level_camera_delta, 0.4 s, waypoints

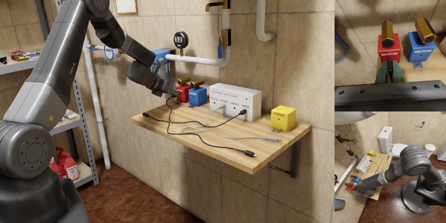R -1 392 1208, 61 59 54, 67 0 -75, 12. Base. Camera 445, -3 37 93, 100 8 0

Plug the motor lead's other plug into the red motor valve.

R506500506500500500488 B500500500
